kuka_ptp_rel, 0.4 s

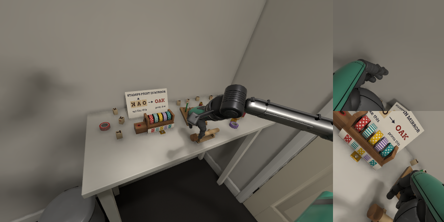R joints 81 91 -62 136 61 -73 44, 463 -322 66, 0 -19 -98, 100 3 0, 30, tips 15 16 125, 15 77 126, 7 44 74, -10 41 66, -22 39 59. L joints 110 51 -41 134 64 -93 139, 455 80 413, 54 -78 -32, -80 -60 9, 96, tips 15 12 123, 21 -106 124, 4 -106 125, -13 -107 122, -28 -104 102. Torso joints 149. Base. Head -25 21. Camera 198 -39 385, 73 -40 -55, -41 -91 11

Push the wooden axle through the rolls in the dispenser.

R: PTP_REL {A1 -1.77, A2 0.42, A3 -1.39, A4 0.02, A5 -2.39, A6 2.22, A7 0.95}
